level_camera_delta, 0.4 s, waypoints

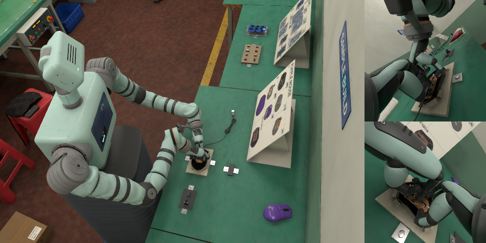R -76 1223 767, 1 100 -1, 96 -1 -26, 19, tips 14 17 91, 14 60 92, 5 38 53. L -75 1209 795, 4 83 -55, -27 54 80, 0, tips 18 -38 67, 14 -40 105, 5 -36 62. Base. Camera 1238, -10 77 63, 99 13 0

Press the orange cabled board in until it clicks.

R500500500500500500485t500504498i501493497m500500500 L500505500t501501500i499499500m500500500 B500500500
